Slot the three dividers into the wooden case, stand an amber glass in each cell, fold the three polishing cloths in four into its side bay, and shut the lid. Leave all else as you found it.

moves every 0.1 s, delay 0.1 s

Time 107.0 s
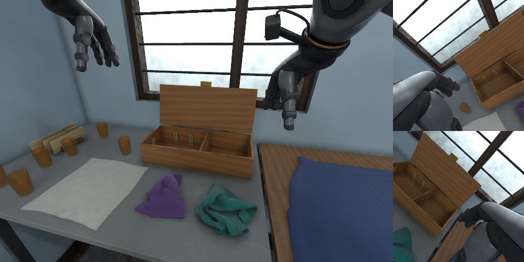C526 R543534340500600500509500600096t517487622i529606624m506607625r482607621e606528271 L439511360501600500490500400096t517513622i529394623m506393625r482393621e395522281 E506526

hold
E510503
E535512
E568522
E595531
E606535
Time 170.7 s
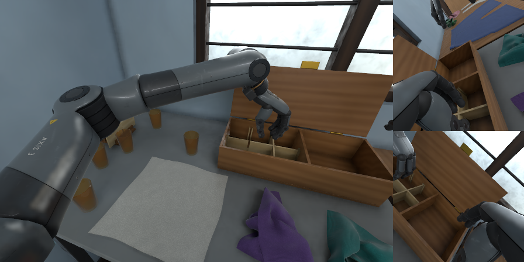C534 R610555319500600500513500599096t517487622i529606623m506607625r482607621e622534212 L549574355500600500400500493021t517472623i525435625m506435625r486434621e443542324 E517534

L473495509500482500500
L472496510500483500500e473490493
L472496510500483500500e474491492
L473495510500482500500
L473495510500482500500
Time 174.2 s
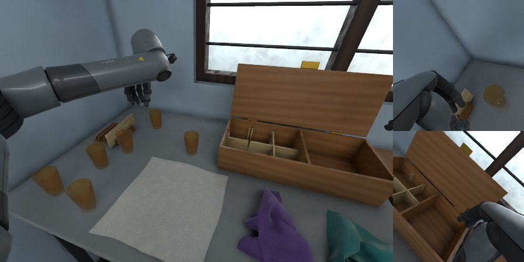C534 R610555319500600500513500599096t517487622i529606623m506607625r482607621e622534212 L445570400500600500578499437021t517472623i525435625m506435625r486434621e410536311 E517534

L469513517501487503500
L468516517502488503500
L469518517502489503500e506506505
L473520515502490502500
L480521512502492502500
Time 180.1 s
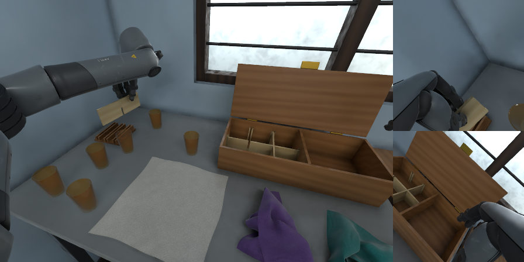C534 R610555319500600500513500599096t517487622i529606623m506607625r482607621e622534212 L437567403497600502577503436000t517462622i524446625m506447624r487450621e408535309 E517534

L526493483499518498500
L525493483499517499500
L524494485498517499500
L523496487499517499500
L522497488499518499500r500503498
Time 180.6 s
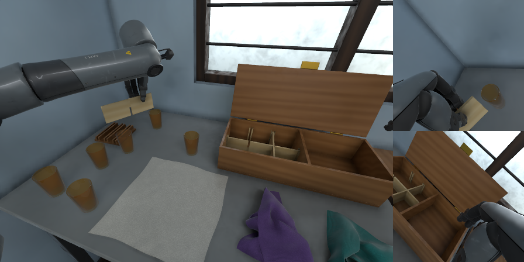C534 R610555319500600500513500599096t517487622i529606623m506607625r482607621e622534212 L451564394499600500551500414000t517462622i524446625m506447624r487450620e403533305 E517534

L521499489499518499500
L520499490500517499500
L519499490500517500500
L520499490500517500500e497496495
L520499490500517499500
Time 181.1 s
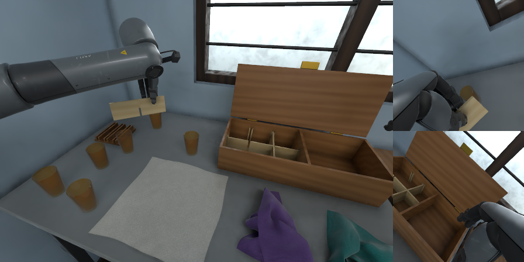C534 R610555319500600500513500599096t517487622i529606623m506607625r482607621e622534212 L463563388499600500520500402000t517462622i524446625m506447624r487450620e401533302 E517534

L520499490499518499500
L520499491499518500500
L519499491500517500500
L520499490500517500500
L520499490500517500500
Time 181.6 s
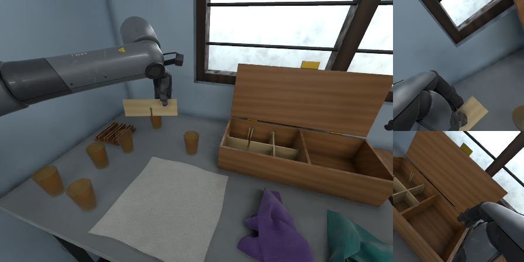C534 R610555319500600500513500599096t517487622i529606623m506607625r482607621e622534212 L474563383500600500486500401000t517462622i524446625m506447624r487450620e401532302 E517534

L520499490500518499500
L520499490500518499500
L520500490500517500500
L520499491500517500500
L521500491499517500500
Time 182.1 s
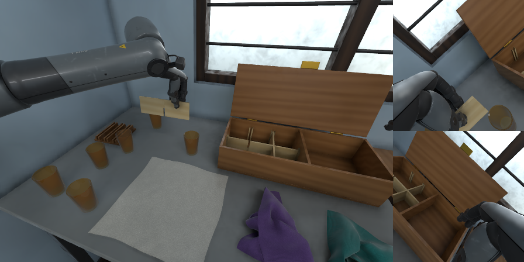C534 R610555319500600500513500599096t517487622i529606623m506607625r482607621e622534212 L485562377500600500454500411000t517462622i524446625m506447624r487450620e402533303 E517534

L521501491499517500500
L521500492500518499500e507497505
L522501492500518499500e508498506
L522501492500517500500
L522502492500517500500
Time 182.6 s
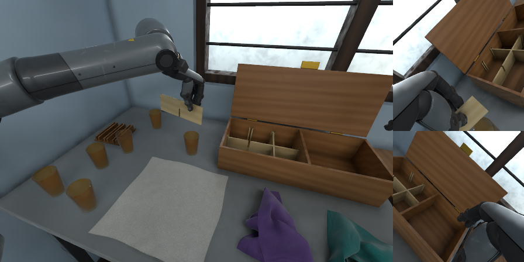C534 R610555319500600500513500599096t517487622i529606623m506607625r482607621e622534212 L498563373500600500427500432000t517462622i524446625m506447624r487450620e407533308 E517534

L522501492500517500500
L522501492500517500500
L522500492500518499500
L522501492500518499500
L522501492500517500500
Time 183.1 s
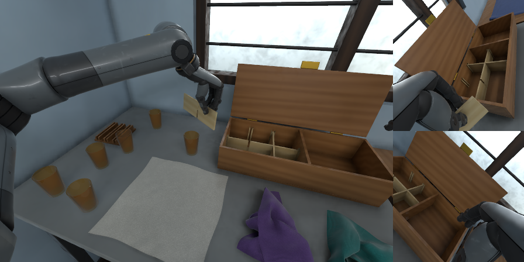C534 R610555319500600500513500599096t517487622i529606623m506607625r482607621e622534212 L510563368500600500408500461000t517462622i524446625m506447624r487450620e414535314 E517534

L522501492500517500500
L522501492500517500500
L522502492500517500500e520502509
L521503492500517500500
L521503492500517500500
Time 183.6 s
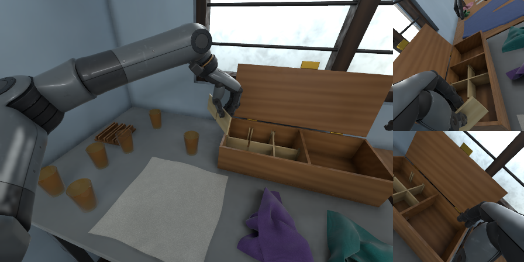C534 R610555319500600500513500599096t517487622i529606623m506607625r482607621e622534212 L522564364500600500400500493000t517462622i524446625m506447624r487450620e426537319 E517534

L521505492500517498500t504478491i499517492r500503499
L521507493500517497500
L519509494500517497500
L518509494500517496500
L517509495500515497500
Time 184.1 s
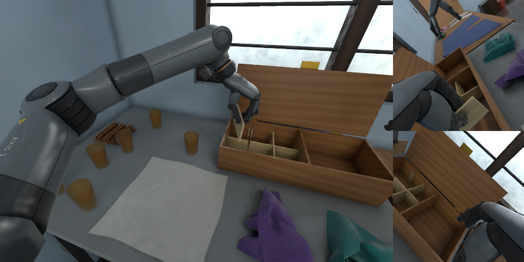C534 R610555319500600500513500599096t517487622i529606623m506607625r482607621e622534212 L534568360504600500404504526000t517462623i524446625m506447624r487449621e438543323 E517534

L515508496500513497500
L512507496500510498500
L509505496500507499500e511501501
L505502498e507498501
Le501500500
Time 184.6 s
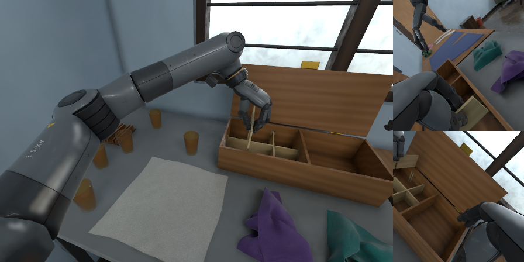C534 R610555319500600500513500599096t517487622i529606623m506607625r482607621e622534212 L541572358508600498411508545000t517462623i524446625m506447624r487449621e445545325 E517534

L499500500500500500500
hold
hold
hold
L500501499501500499500
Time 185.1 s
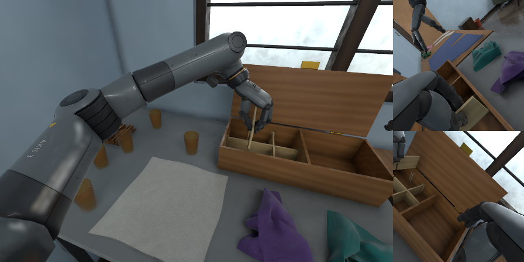C534 R610555319500600500513500599096t517487622i529606623m506607625r482607621e622534212 L541572358508600498411508545000t517462623i524446625m506447624r487449621e445545325 E517534

L499503499502500499500
L499503500502500499500
L499503499502500499500
L499503499
L499503499501500499500
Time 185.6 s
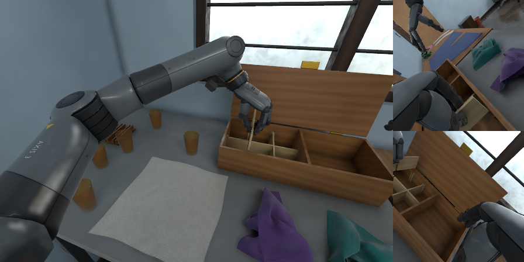C534 R610555319500600500513500599096t517487622i529606623m506607625r482607621e622534212 L540574358510600501411508545000t517462623i524446625m506447624r487449621e443546325 E517534

L500503499
L500502499
L499501499
L499501499
hold
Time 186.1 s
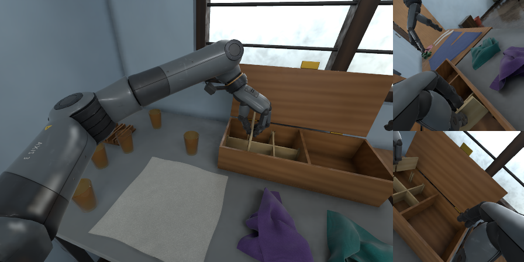C534 R610555319500600500513500599096t517487622i529606623m506607625r482607621e622534212 L540575357510599502411508545000t517462623i524446625m506447624r487449621e441547325 E517534

L500501499
L500502500499500500500
L500503500
L500503500
L500503500499500501500t502478491r500504498
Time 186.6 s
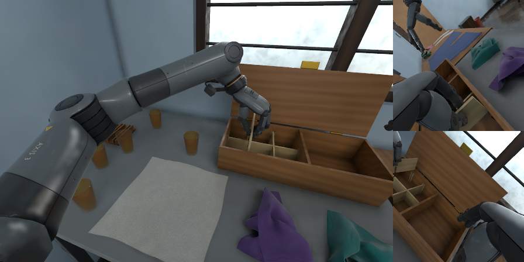C534 R610555319500600500513500599096t517487622i529606623m506607625r482607621e622534212 L540576357510599501411509545000t517462623i524446625m506447624r487449621e442548325 E517534

L500503501
L500503501499500501500
L500503501498500500500
L500502500
L500501500
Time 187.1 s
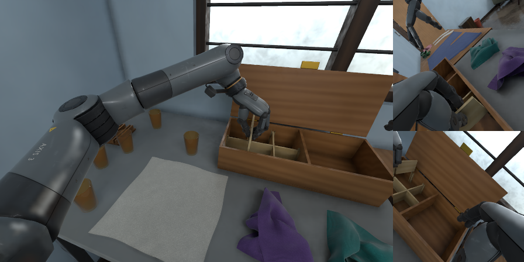C534 R610555319500600500513500599096t517487622i529606623m506607625r482607621e622534212 L540578357509600498411509545000t517462623i524446625m506447624r487450620e443549325 E517534

hold
hold
L500502500500500501500
L500504500
L500505500
L500506500
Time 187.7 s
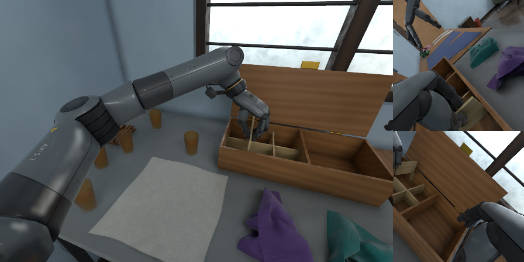C534 R610555319500600500513500599096t517487622i529606623m506607625r482607621e622534212 L540580358508600498411508545000t517462623i524446625m506447624r487450620e443549325 E517534

L500507500
L500508500e499499500
L499508500
L499506499
L500507499
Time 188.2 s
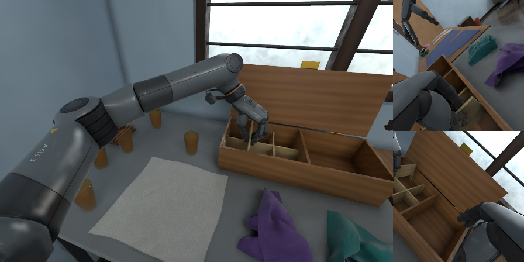C534 R610555319500600500513500599096t517487622i529606623m506607625r482607621e622534212 L540584358509600498411508545000t517462623i524446625m506448624r487450620e442550325 E517534

L500507500
L500507500
L500505500
L500504500
hold
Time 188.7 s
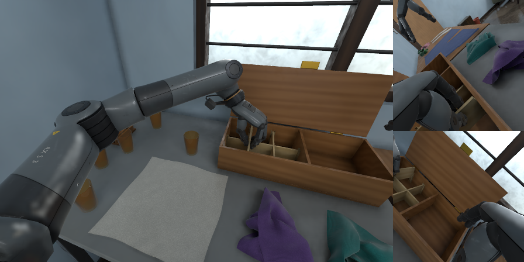C534 R610555319500600500513500599096t517487622i529606623m506607625r482607621e622534212 L540587358508600498411508545000t517462623i524446625m506448624r487450620e442552325 E517534

L500501500
hold
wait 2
L499500500
L499501500
L500502500
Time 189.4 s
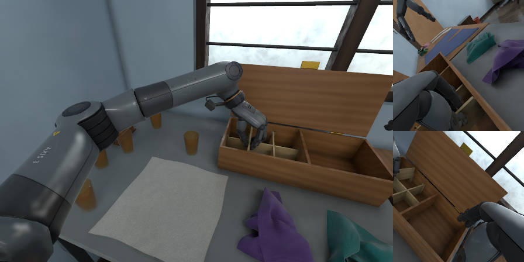C534 R610555319500600500513500599096t517487622i529606623m506607625r482607621e622534212 L540588358509600498411508545000t517462623i524446625m506448624r487450620e442552325 E517534

L500503500
hold
L500502500
L500502500
L499502500
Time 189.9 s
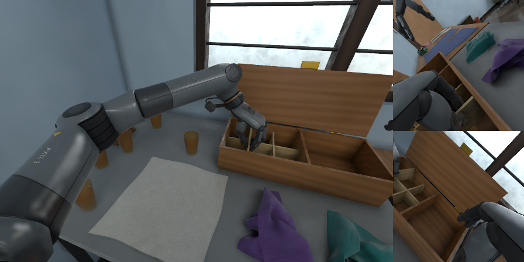C534 R610555319500600500513500599096t517487622i529606623m506607625r482607621e622534212 L540589358508600498411508545000t517462623i524446625m506448624r487450620e442553325 E517534

L499501500
L500501500
hold
hold
hold
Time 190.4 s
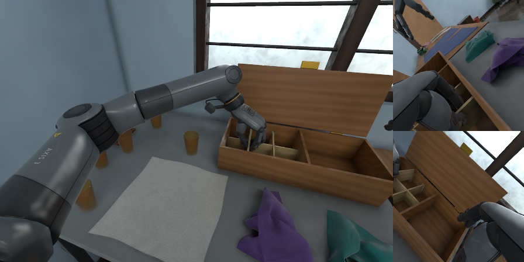C534 R610555319500600500513500599096t517487622i529606623m506607625r482607621e622534212 L540590358509600498411508545000t517462623i524446625m506448624r487450620e442553325 E517534

L499501500
L499502500
L500504500
L500505500
L499506500
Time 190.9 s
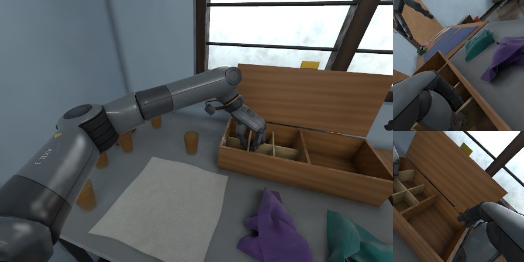C534 R610555319500600500513500599096t517487622i529606623m506607625r482607621e622534212 L540591358509600498411508545000t517462623i524446625m506448624r487450620e442554325 E517534

L499506499
L499505500
L499505500
L500505500
L500504500
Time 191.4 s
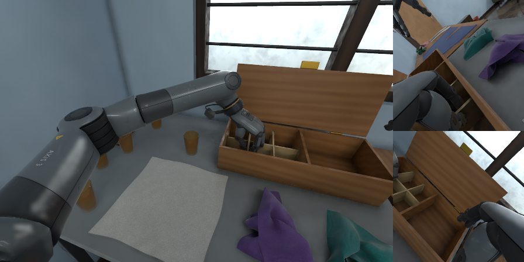C534 R610555319500600500513500599096t517487622i529606623m506607625r482607621e622534212 L540594358508600498411508545000t517462623i524446625m506448624r487450620e442555325 E517534

L499503500
L499502500
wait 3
Lt502488496i499509496m500503498r500501499
Lt500501500i500501500m500501500r500501500
Li500499500m500499500r500499500
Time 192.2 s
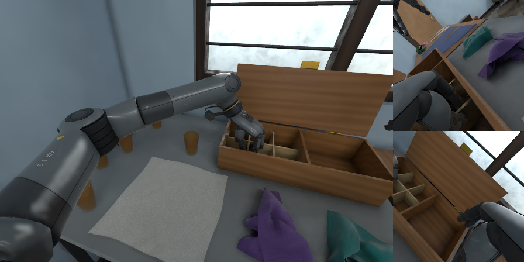C534 R610555319500600500513500599096t517487622i529606623m506607625r482607621e622534212 L540595358508600498411508545000t517463623i524445625m506447624r487449620e441556325 E517534

Lt500502500i500499500m500498500r500498500
Lt500502500i500498500m500498500r500498500
Lt500502500i500498500m500497500r500497500
L500500500t500507500i501490500m500491500r499490500
Lt500505500i501492499r499490500
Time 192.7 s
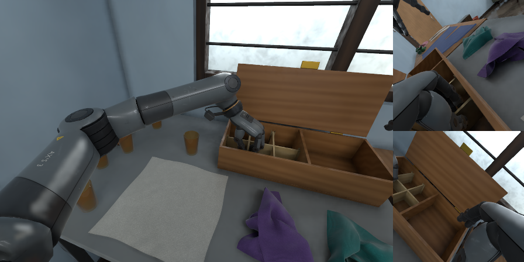C534 R610555319500600500513500599096t517487622i529606623m506607625r482607621e622534212 L540595358508600498411508545009t517467623i525441625m506442624r487445621e441556325 E517534

Li501495499r499492500
Li500499500r500495500
Lm500499500
L501500499
Lt500500501
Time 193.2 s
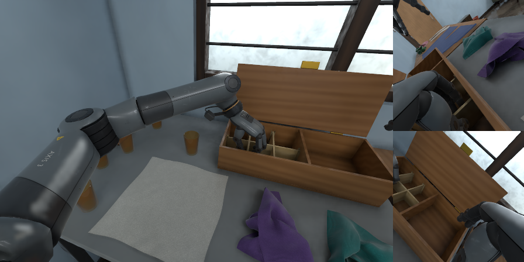C534 R610555319500600500513500599096t517487622i529606623m506607625r482607621e622534212 L540595358509600498411508545019t517471623i525435625m506436624r486435621e442556325 E517534

hold
L499500500
L499496500
L499491500
L500486501
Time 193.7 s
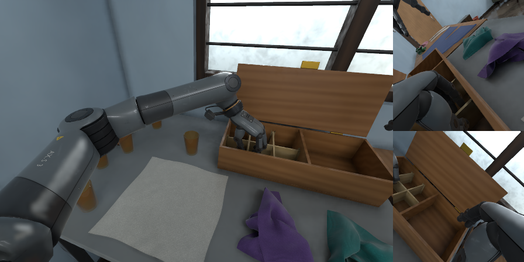C534 R610555319500600500513500599096t517487622i529606623m506607625r482607621e622534212 L540594357508600498411508545019t517470624i525435625m506436624r486435621e441555325 E517534

L499483501
L498482500500497500500t500503500i500497500m500497500r500497500e496487499
L497481501500491502500e492485498
L496481501500487503500t500505500i500496500m500495500r500496500e489486497
L495482502500485503500t500505500i500496500m500495500r500496500
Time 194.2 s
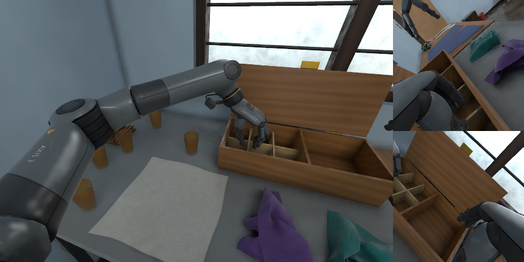C534 R610555319500600500513500599096t517487622i529606623m506607625r482607621e622534212 L539584358506600499406506534025t517473624i525432625m506433624r486432621e439549324 E517534

L493483502500485503500
L492483503500485503500t500505500i500495500m500495500r500495500
L488484505500485503500m500497500
L483487506500485503500t500507500i501493500m500494500r499493500
L476489508500485502500t500503500i500497500m500497500r500497500
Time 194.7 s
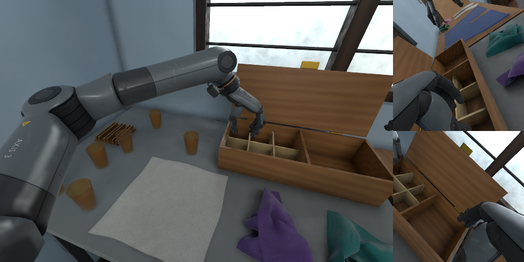C534 R610555319500600500513500599096t517487622i529606623m506607625r482607621e622534212 L533575360500600500400501505038t517480624i526426625m506426624r485425621e431542322 E517534

L469492511500486500500t500507500i501493500m500493500r499493500
L465494513500486500500t500503500i500498500m500497500r500498500e471493488
L463495513500486500500t500508500i501493500m500493500r499493500e472493487
L462495513500487500500t500503500i500498500m500498500r500498500e473494486
L463496513499487500500t500507500i501493500m500493500r499493500
